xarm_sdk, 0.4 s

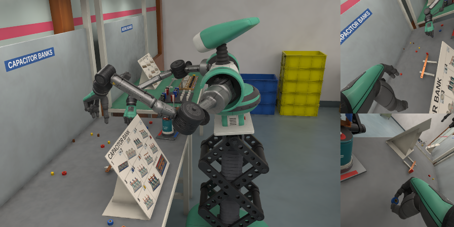R 555 -139 52, 2 0 -100, -16 99 0, 8, tips 15 30 124, 15 62 125, 7 44 63, -10 41 57, -22 41 52. L 519 418 345, 0 -1 -100, -76 65 -1, 73, tips 15 -3 125, 24 -91 126, 6 -91 126, -10 -40 66, -21 -39 59. Base. Camera 58 1493 784, 15 -92 -36, -99 -15 -3
right.set_servo_cartesian([554.6, -138.9, 51.7, 180.0, 1.0, -170.8])
right.set_gripper_position(69)
right.move_thumb(15.2, 30.1, 123.9)
right.move_index(15.4, 61.6, 125.1)
right.move_middle(6.6, 44.2, 63.2)
right.move_ring(-10.2, 41.2, 56.8)
right.move_little(-21.7, 41.1, 51.6)
left.set_servo_cartesian([519.4, 418.2, 344.7, -179.7, -0.1, -130.3])
left.set_gripper_position(646)
left.move_thumb(14.9, -2.9, 124.7)
left.move_index(24.1, -90.7, 125.6)
left.move_middle(5.9, -90.9, 125.5)
left.move_ring(-9.8, -40.5, 65.9)
left.move_little(-21.1, -39.5, 58.9)
base.move(0.0, 0.0, 0.0)

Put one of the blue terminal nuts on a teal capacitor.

right.set_servo_cartesian([510.3, -158.8, 133.4, 179.5, 0.8, -164.1])
right.set_gripper_position(0)
right.move_thumb(16.2, 40.3, 121.3)
right.move_index(17.1, 51.6, 122.2)
right.move_middle(6.6, 45.2, 62.2)
right.move_ring(-10.2, 43.2, 55.8)
right.move_little(-21.7, 42.1, 50.6)
left.set_servo_cartesian([519.1, 418.2, 344.8, -179.7, -0.1, -130.3])
left.set_gripper_position(645)
left.move_thumb(15.0, -3.1, 124.7)
left.move_middle(5.9, -91.0, 125.5)
left.move_ring(-9.9, -40.5, 65.9)
left.move_little(-21.6, -39.5, 58.3)
base.move(0.0, -0.1, 0.0)
